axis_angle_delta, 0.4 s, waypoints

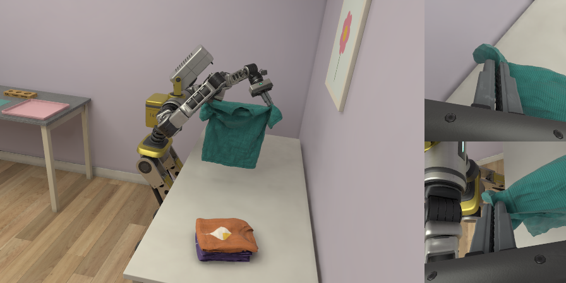R 274 -282 1232, -26 71 -66, 96 13 -25, 2. L 570 -194 1228, 58 -52 -63, -80 -49 -35, 4. Base. Camera 530 -1844 1735, -13 90 -41, 98 18 8

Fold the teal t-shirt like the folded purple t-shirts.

right position: -0.2 -0.7 0.5; rotation: 0.37 0.81 -0.45 1.5; gripper: 0.0
left position: 0.1 -1.7 0.5; rotation: -0.19 -0.74 -0.65 2.8; gripper: 0.6
base: 0.0 0.0 0.0
